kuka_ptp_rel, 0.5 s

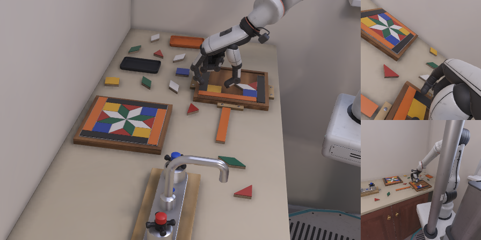R joints -11 -2 132 7 15 -17, 545 129 46, 0 1 -100, 97 26 0, 36, tips 21 27 165, 21 108 170, 9 61 95, -14 58 84, -30 57 76. Torso joints 495. Base. Camera 167 1438 768, 29 -79 -54, -92 -39 7

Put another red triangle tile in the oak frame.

PTP_REL {A1 -9.83, A2 3.14, A3 -8.55, A4 -21.55, A5 11.03, A6 23.03}
GRIP(48.0)
SET_thumb({thumb_x 3.5, thumb_y -4.8, thumb_z 4.2})
SET_index({index_x -0.4, index_y 4.7, index_z 0.8})
SET_middle({middle_x 0.0, middle_y 0.8, middle_z 5.0})
SET_ring({ring_x -0.8, ring_y -1.6, ring_z 8.9})
SET_little({little_x 0.1, little_y -0.2, little_z 1.5})
